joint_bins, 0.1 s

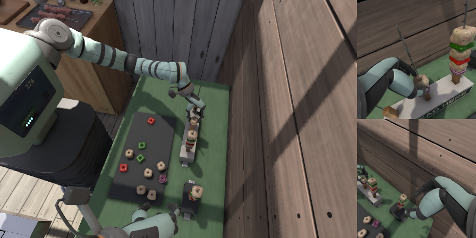R joints 93 80 -59 98 -97 74 -160, 545 -210 373, -8 41 -91, 98 18 0, 19, tips 13 17 104, 13 62 105, 5 36 62. L joints 46 32 -16 94 70 -87 67, 602 140 139, 0 -46 -89, -100 1 -1, 12, tips 16 -22 104, 14 -56 105, 5 -37 53. Torso joints 235. Base. Camera 566 -229 751, -4 51 -86, 98 17 6

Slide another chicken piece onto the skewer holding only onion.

128 128 128 128 128 128 128 62 128 128 128 128 128 128 128 128 128 128 128 128 128 128 128 128 1 128 128 128 128 128 128 128 128 128 128 128 128 128
